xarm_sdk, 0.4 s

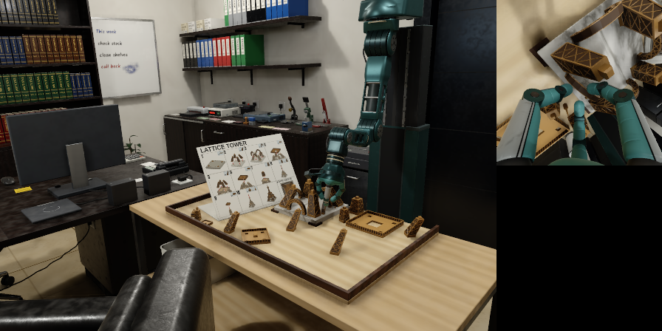R 434 11 89, -17 -29 -94, -86 -41 29, 27, tips 0 -21 152, 20 12 153, -18 11 153. Base. Camera 1535 806 594, -64 -72 -26, -74 68 -4
arm.set_servo_cartesian([434.3, 11.4, 89.0, 163.1, -10.4, -61.3])
arm.set_gripper_position(155)
arm.move_thumb(0.0, -21.1, 152.3)
arm.move_index(20.1, 11.6, 153.0)
arm.move_middle(-18.3, 10.6, 152.6)
base.move(0.0, 0.0, 0.0)

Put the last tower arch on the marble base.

arm.set_servo_cartesian([434.3, 11.4, 100.8, 163.2, -10.4, -61.3])
arm.set_gripper_position(149)
arm.move_thumb(0.0, -21.4, 152.7)
arm.move_index(18.5, 10.2, 152.9)
arm.move_middle(-18.6, 10.4, 152.9)
base.move(0.1, 0.0, 0.0)
